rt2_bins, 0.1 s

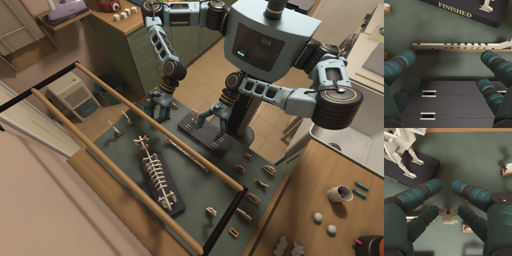R 577 -170 1049, 71 1 -70, 0 -100 -1, 7, tips 19 -13 130, 19 10 129, -19 19 131, -19 -19 131. L 467 37 1030, 72 0 -69, 0 -100 -1, 72, tips 19 44 131, 19 -44 131, -19 -44 131, -19 44 131. Base. Camera 778 194 1661, -39 -30 -87, -63 78 1

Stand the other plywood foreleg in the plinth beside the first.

0 118 140 128 128 137 128 216 128 128 128 128 128 128 128 128 128 128 128 128 136 146 124 128 134 128 90 128 128 128 128 128 128 128 128 128 128 128 128 128 128 128
